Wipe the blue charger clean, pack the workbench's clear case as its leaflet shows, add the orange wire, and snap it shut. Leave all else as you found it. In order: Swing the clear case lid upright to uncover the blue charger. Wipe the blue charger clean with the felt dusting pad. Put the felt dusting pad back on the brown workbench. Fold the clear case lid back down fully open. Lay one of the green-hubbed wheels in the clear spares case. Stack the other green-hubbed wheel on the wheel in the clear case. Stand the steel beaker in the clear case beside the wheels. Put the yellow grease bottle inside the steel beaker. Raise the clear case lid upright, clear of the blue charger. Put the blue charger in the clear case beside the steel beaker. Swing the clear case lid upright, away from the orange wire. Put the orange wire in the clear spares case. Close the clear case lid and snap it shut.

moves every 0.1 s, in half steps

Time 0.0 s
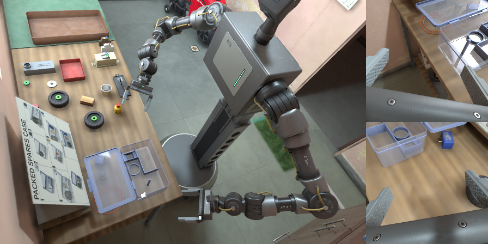C554 R502756427481561423405470499110e529714543 L562752309415552505517519597110e678689304

hold
B505500506
B517500521
B532501540
R493504493 L494504495 B544502555
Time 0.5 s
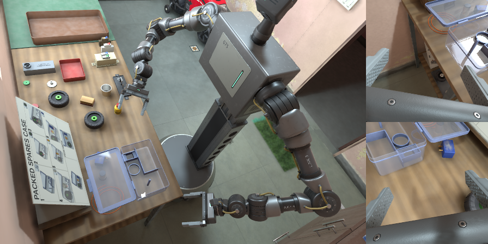C554 R496756416487560421405469492110e518714535 L565751302414551498509519598110e680689305

L494506492 B548503561
B546502557
R504498499 B536502544
L507496505 B521501526
hold
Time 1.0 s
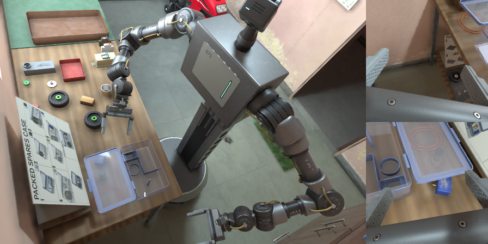C554 R485757386500561421407470477110e485715506 L571752285416552485494518598110e686689308

R504496509 L502496506
hold
L498500501
hold
hold
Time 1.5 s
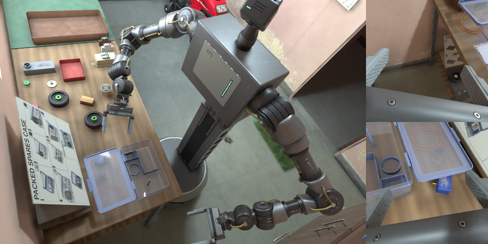C554 R485756387499561421407470478110e486714507 L571752286416552485494518598110e686689308

hold
hold
hold
hold
L499500498
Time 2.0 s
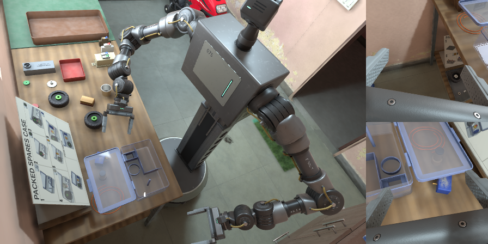C554 R486756388499561421407470478110e486714506 L571752286416552485494519598110e686689308

R493500508500508497500 L487504502502502499460
R481500524501524494500 L463508510502508499460
R463500544502540489500 L431516518506514498460
R452500560501554484500 L403524524508520497460
R445502567503560483500 L386528527509522496460
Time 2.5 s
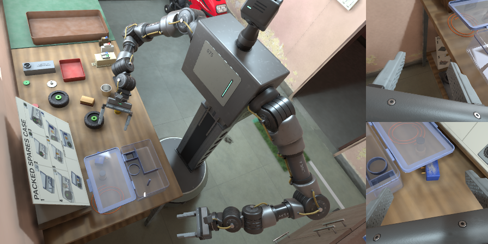C554 R478756397482562424403478505110e489714513 L556756289416553496504515599057e676698305

R444502569503564483500 L381528527508524494460
R442502570503564483500 L382526529508524494460
R444504573501564482500 L382526529508524494465
R446506575503564483500 L381526530509524496500
R447510573503564483500 L381526530509524496500
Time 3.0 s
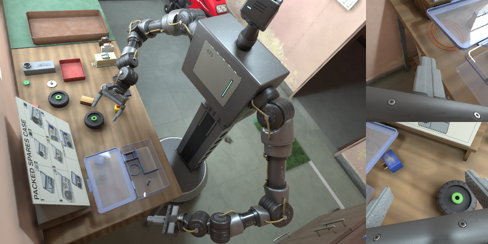C554 R465757414455569443417491555110e494712522 L527763297419556517525507597000e647713300

R449512572503564483500 L384528528508524494500
R450514571503564483500 L386526527508524494500
R452516570503562483500 L401522523506520495500
R456516565501558484500 L427516519505516496500
R462518563502556486500e483512463 L454512511503510498500
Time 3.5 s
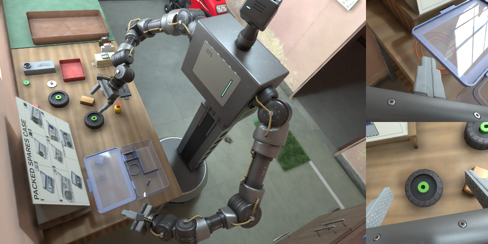C554 R453761431443577471454500589110e493711522 L503768302425558534541500591000e614715299

R465520560502552486500e474514445 L478504507
R465520560504552485500e461510430 L494502502
R468518551502546486500e434476434
R472516540503538488500e411432449
R475516541505532489500e408408466
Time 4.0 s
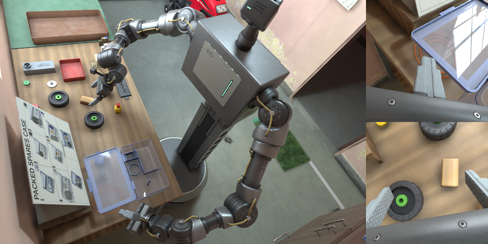C554 R446765443444583493491502600110e481707510 L502769303426558535542500591000e610714299

R478514541505532489500e424414471
R481512541503532490500e444432474
R481512539500532490500e462446478
R484510532501528492500e473462483
R490506520501518494500e485478489
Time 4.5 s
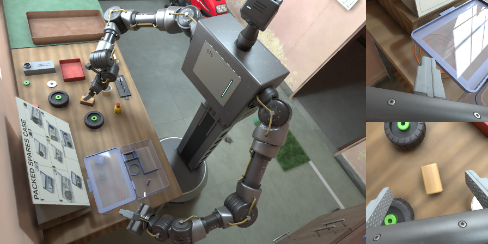C554 R441768452450586508516500599110e468691505 L502768303426558535542500591000e610714299

Re495494494
hold
hold
L494524505
L484548509
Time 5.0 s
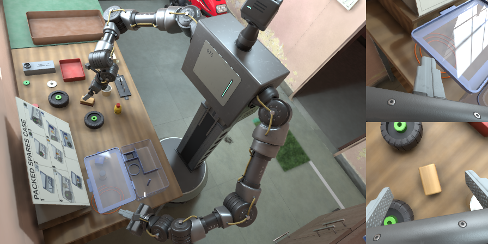C554 R441768452451587509517500599110e467690504 L501771303426557535542500591000e610714299

L475560516500502500500
L467552516
L463546517
L463540517e449498515
L463538517e448494513
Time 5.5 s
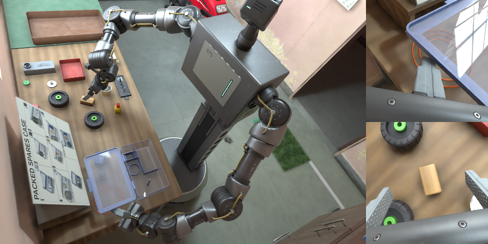C554 R441768452451587509517500599110e467690504 L493783308426557535543500590000e597716305

L462528516e449490512
L470492510e474484499
L481452501e507480480
L494422499
L507416502
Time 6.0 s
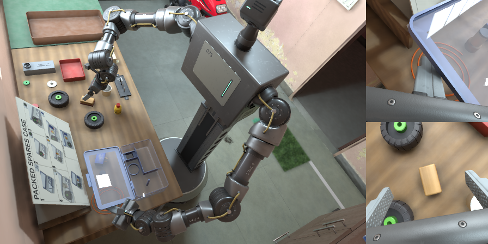C554 R441768452451587509517500599110e467691504 L488776309426558535543500590000e594713303

L518416507
L527422513
L537428520
L544436522
L548446522
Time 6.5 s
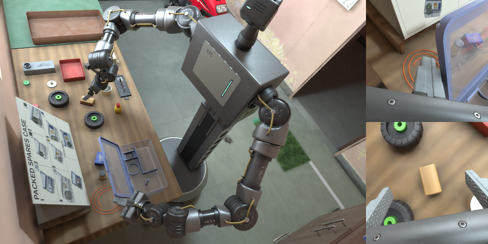C554 R441768452451587508517500599110e467691504 L496758313426558535543500591000e607709295

L545458521
L531476515
hold
hold
L498500501
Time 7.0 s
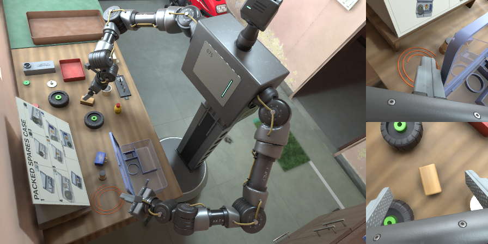C554 R441768452451587509517500599110e467691504 L501754315426558535543500590000e614708293

hold
hold
R496526501500498500460e503500508
R491556502500494500460e511508515
R486576505500494500460
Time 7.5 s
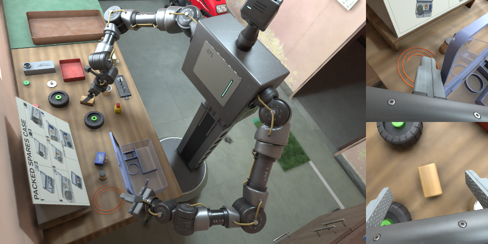C554 R440774453451587508515500599103e468691505 L501754315426557535543500590000e614708293

R485578503500494500500
R485572503500494500466
R487562502
R491548502
R496536501
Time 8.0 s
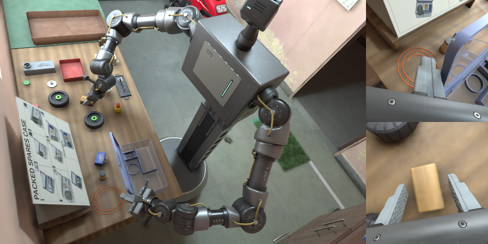C554 R437790453451587507512499599062e471696506 L501754315426558535543500590000e614708293

R497520500
hold
hold
hold
R500498500500500500460
R500500500500500500460
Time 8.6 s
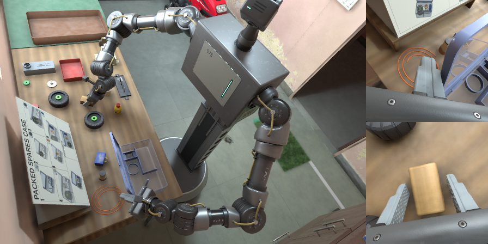C554 R436791453451587507512499599051e472697506 L501754315426557535543500590000e614708293

R500500500500500500460
R501500502500500500460
R501500502500500500490
R500500500500500500490
R500500500500500500490
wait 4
R500472500
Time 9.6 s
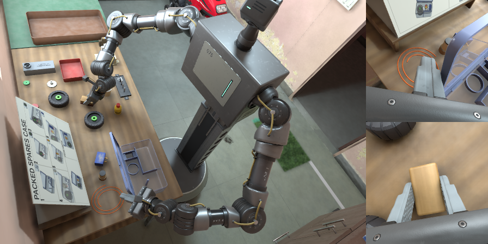C554 R437791453451587506512499599039e472697506 L501754315426557535543500590000e614708293

R500442500
R499412498
R498400494
R489396481500496500500
R476400463500488500500
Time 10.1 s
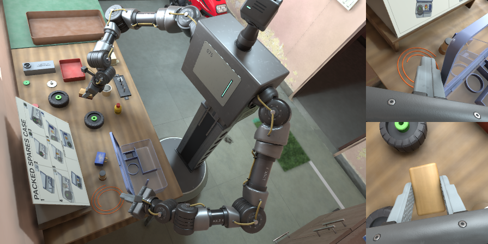C554 R436772452450587505511500599039e468690508 L501754315426557535543500590000e614708293

R463414440502472499500
R454424420502458499500
R447434410500452500500e477464475
R445438404498452501500
R451444399498450501500
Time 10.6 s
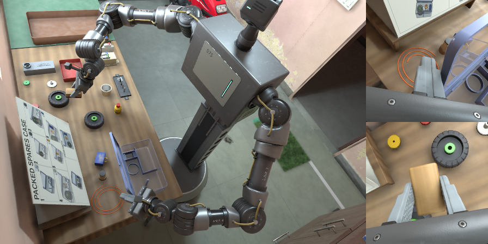C554 R425754433452587490479499598039e462682501 L501754315426558535543500590000e614708293

R460448395498450501500
R474454390500450500500
R489462384500448500500
R510472379500448500500
R527480381498450501500
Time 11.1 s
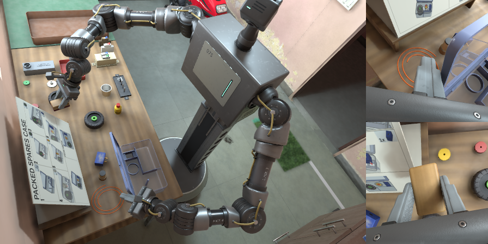C554 R419744406460587471440500580039e458678487 L501754315426558535543500590000e614708293

R540486382498452501500
R544488384498452501500
R546490384500452500500
R546490384500454500500
R546492384500454500500
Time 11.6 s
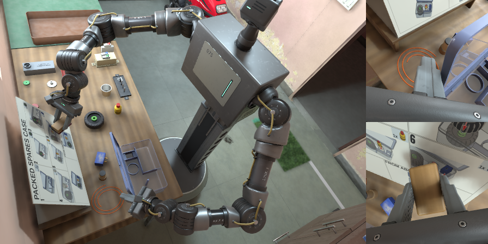C554 R430741377475587457413500549039e457678467 L501754315426558535543500590000e614708293

R548492386500454500500
R549492387499452498500
R553494389499452498500
R565502396500450500500
R577510406498448501500
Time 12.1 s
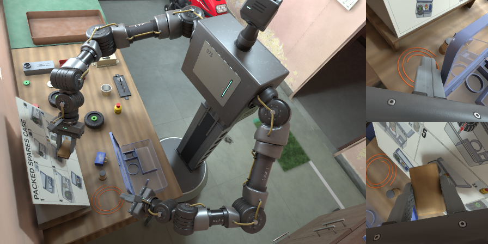C554 R442740349495587451401500511039e462674442 L501754315426558535543500590000e614708293

R590524424498448501500
R598532438500448500500
R605540453500450500500
R609544462500452500500
R611548468500454500500
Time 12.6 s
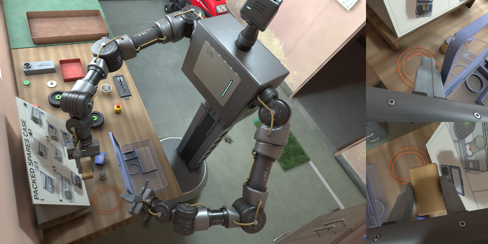C554 R466748334516587453405500468039e470676425 L501754315426558535543500590000e614708293

R606544469500456500500
R588538475499464498500
R564528483499472498500
R534514492500484500500
hold
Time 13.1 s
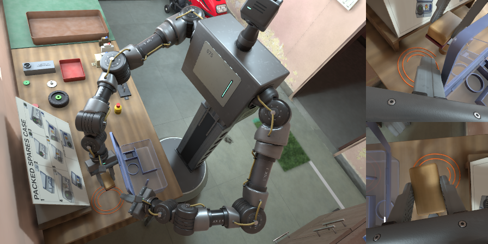C554 R486756329529587459418500443039e479679415 L501754315426557535543500590000e614708293

hold
hold
hold
R474506505
R445512513
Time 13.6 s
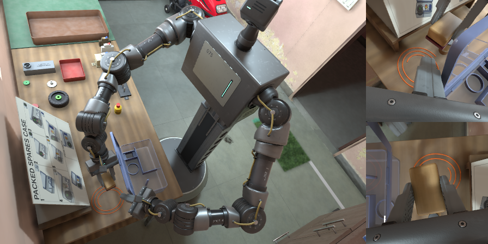C554 R484757329529587459418500443039e479678415 L501754315426557535543500590000e614708293

R418522530
R408530547
R418540570
R436544589
R458546602
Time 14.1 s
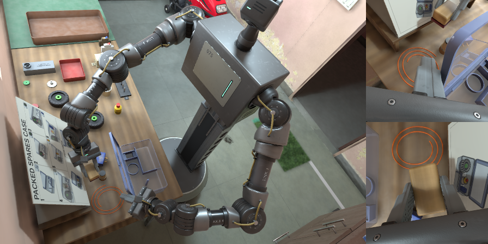C554 R466765342528587459418500443039e476680420 L501754315426557535543500590000e614708293

R474544611
R503540609
R527534602
R541532584
R542534564
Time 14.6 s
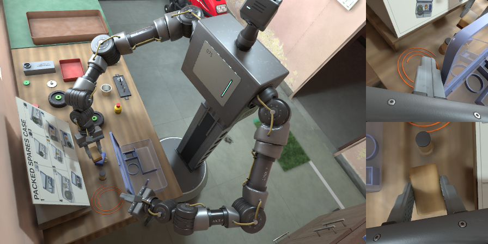C554 R467774367528587459418500443039e464688449 L501754315426558535543500590000e614708293

R530540535
R513546515
R504542502
R500530500
R496514491
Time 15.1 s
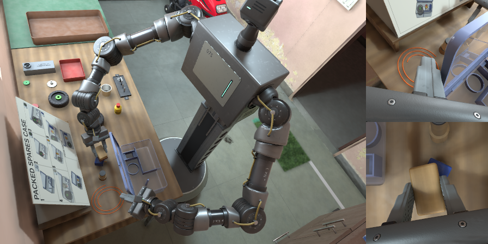C554 R470783371529587459418500443039e466694452 L501754315426558535543500590000e614708293

R494506485
R493506470
R496506464
R500506463
R505506474
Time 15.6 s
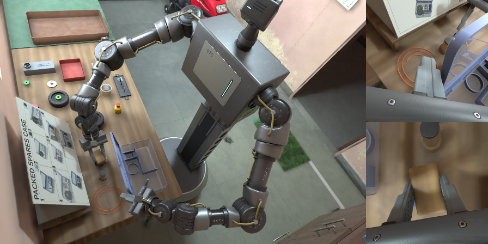C554 R469783365528587459418500443039e468693445 L501754315426557535543500590000e614708293

R510506493
R511506512
R508506528
R504506539
R498506538
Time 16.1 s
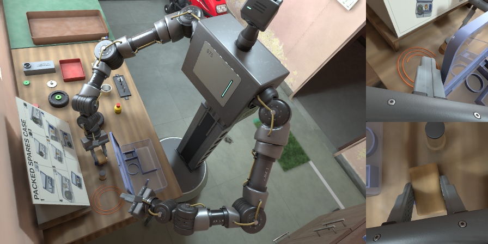C554 R471783367528587459418500443039e467694448 L501754315426557535543500590000e614708293

R497506530
R493506510
R492506493
R491506474
R496506464
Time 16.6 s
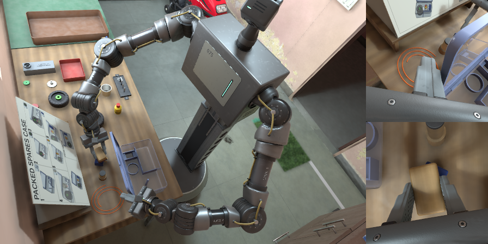C554 R470783369528587459418500443039e467694449 L501754315426557535543500590000e614708293

R501506464
R505506474
R510506493
R510506510
R507506530e496514535
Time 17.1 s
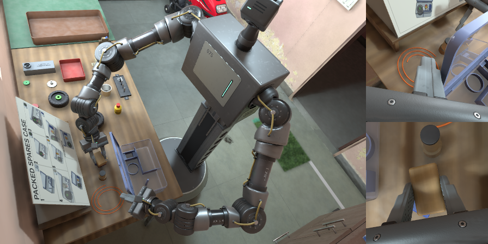C554 R471783364528587459418500443039e469694444 L501754315426557535543500590000e614708293

R504506539e494512546
R500506540
R496502532
R490484527
R485460531
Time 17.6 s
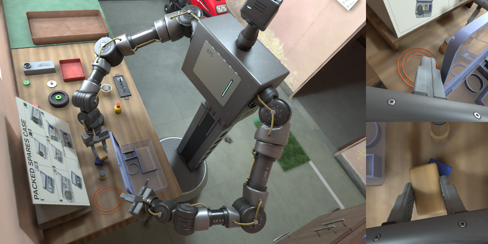C554 R470783372528587459418500443039e466694453 L501754315426557535543500590000e614708293

R478436541
R481432556
R507436564
R538444562
R558458549
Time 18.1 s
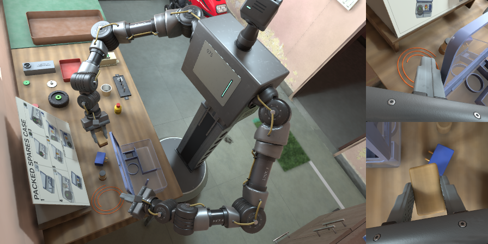C554 R470768385528587459418500443039e460687470 L501754315426557535543500590000e614708293

R558472532
R539488516
R516496505
hold
hold
